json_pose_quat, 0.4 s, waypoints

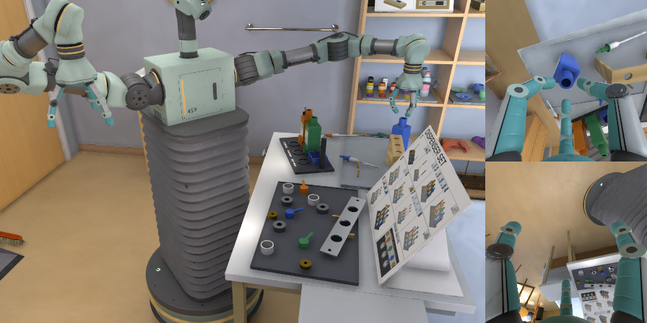R 278 -417 1176, 0 0 -100, 0 100 0, 142, tips 0 -82 147, 71 41 147, -71 41 147. L 428 688 988, 0 0 -100, 87 -50 0, 40, tips 0 28 146, 24 -14 146, -24 -14 147. Base. Camera 1301 -576 1537, -75 46 -47, 53 85 -2
{"right": {"position": [0.278, -0.417, 1.176], "rotation": [0.001, 0.000, -1.000, 0.000], "gripper": 0.142, "thumb": [0.000, -0.082, 0.147], "index": [0.071, 0.041, 0.147], "middle": [-0.071, 0.041, 0.147]}, "left": {"position": [0.428, 0.688, 0.988], "rotation": [0.002, 0.865, 0.501, 0.000], "gripper": 0.040, "thumb": [0.000, 0.028, 0.146], "index": [0.024, -0.014, 0.146], "middle": [-0.024, -0.014, 0.147]}, "base": [0.000, 0.000, 0.000]}

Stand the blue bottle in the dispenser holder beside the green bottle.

{"right": {"rotation": [0.002, 0.000, -1.000, 0.000]}, "left": {"position": [0.428, 0.688, 0.970], "rotation": [-0.001, 0.867, 0.498, -0.001]}}
